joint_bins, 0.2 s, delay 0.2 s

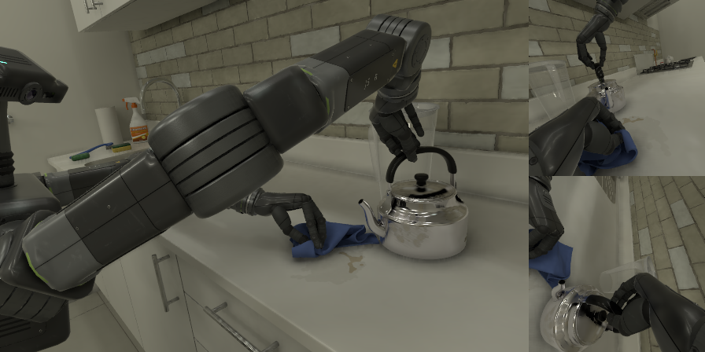R joints -33 130 51 61 134 -63 -67, 639 -414 176, 38 -22 -90, 51 86 0, 15, tips 16 30 124, 21 60 125, 5 61 125, -12 57 122, -27 57 109. L joints 100 -5 -91 83 -145 33 -94, 496 -314 26, 5 -63 -77, -71 52 -47, 0, tips 13 -38 124, 22 -49 125, 5 -51 127, -12 -45 120, -27 -49 109. Torso joints 165. Camera 65 -751 353, 58 76 -29, 77 -63 -12

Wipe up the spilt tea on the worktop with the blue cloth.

128 128 128 128 128 128 128 1 128 128 128 128 128 128 128 128 128 128 128 128 128 128 128 130 111 124 101 139 118 120 0 128 128 128 128 128 128 128 128 128 128 128 128 128 128 128 128
